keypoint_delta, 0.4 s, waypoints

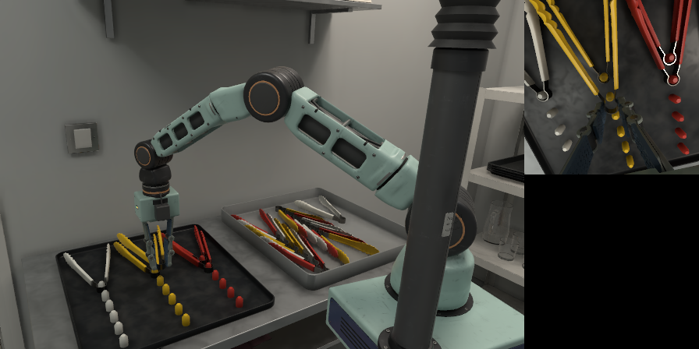R -244 534 922, 0 100 0, 86 -1 50, 24. Base. Camera 614, 1 31 95, 100 -3 0

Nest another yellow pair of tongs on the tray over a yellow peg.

R499502499518501512476501488 B500500500
